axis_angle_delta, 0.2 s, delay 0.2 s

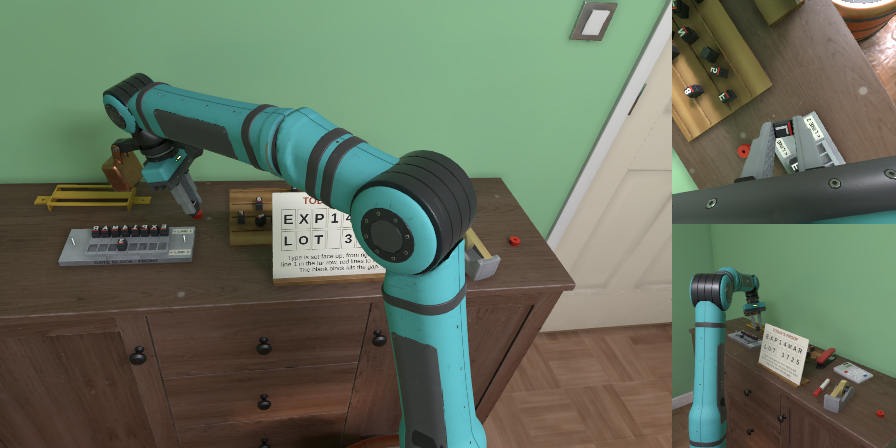R 522 490 127, -2 -33 -94, -97 22 -5, 21. Camera -249 284 745, 76 -9 -64, -4 -99 9

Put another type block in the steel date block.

position: -1.8 6.9 -4.4; rotation: -0.21 0.05 0.98 19.0; gripper: 0.0
